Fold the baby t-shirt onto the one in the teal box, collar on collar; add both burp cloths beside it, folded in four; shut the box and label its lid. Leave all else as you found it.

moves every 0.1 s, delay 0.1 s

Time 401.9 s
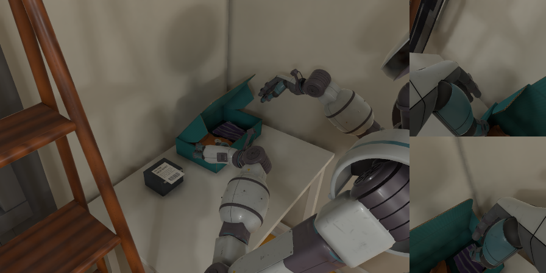C536 R560686577427568504500494600016t521541653i530577654m506577654e688715507 L500707520478540589597505522052t521478653i530406655m505406654e509713370

R500500501500500500500i500497500m500496500 L500501501500498499500t501505500i500495500m500496500
Rt500501500i500499500m500500501 L503501504e509507513
Rt500505499i500497499m500499500 Lt500503500e504504509
Rt501509498i500495499m500498499
Ri500495499 L501501501500500500500
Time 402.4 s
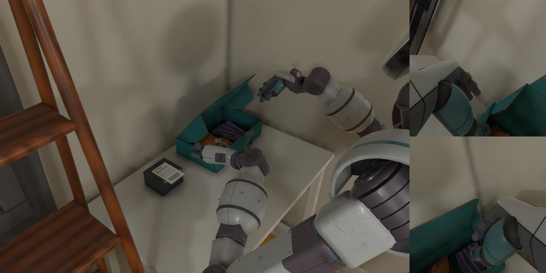C536 R559685576428570502496493600012t522543653i530575654m506576654e688714508 L500707520479540589598506520062t522483653i530401655m505401655e507712368

Rt500507498i500496499m500497499
R501500502t499493502i500503501m500500501e491509492
Re480517483
Ri500503501e473521479
Re472520479
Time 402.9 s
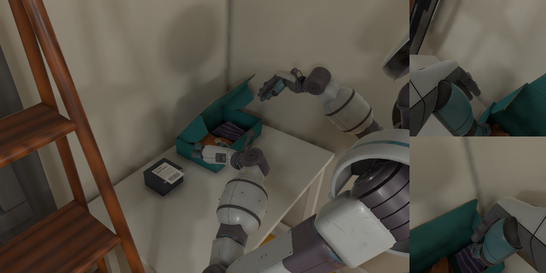C536 R560685577428569502496493600009t521544653i530574654m506574654e681719503 L500707520479540589598506520062t522483653i530401655m505401655e507712369

Re471519479
Re470517479
R501500501e469516479 L500500500
Re468514479
Re468513480
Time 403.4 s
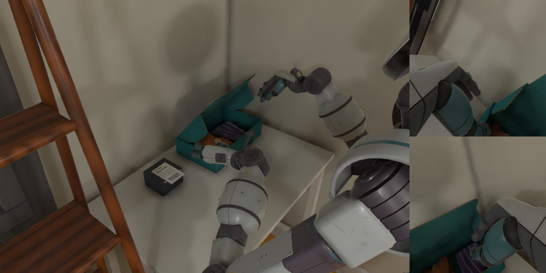C536 R560685577428569502496493600011t521543653i530574654m506574654e665728493 L500707520479540589598506520062t522483653i530401655m505401655e507712369

Re467511480
Re471508482
hold
hold
hold
